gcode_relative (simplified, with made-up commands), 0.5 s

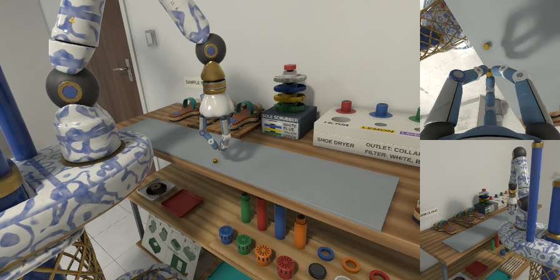R 315 -219 80, 1 0 -100, 55 -83 1, 10, tips 0 -13 147, 10 6 145, -13 8 146. Base. Camera -159 -640 370, 66 64 -40, 66 -74 -10

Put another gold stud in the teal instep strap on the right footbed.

G91 G1 X32.0 Y94.7 Z33.0 A0.1 B0.3 C24.0 S0.0
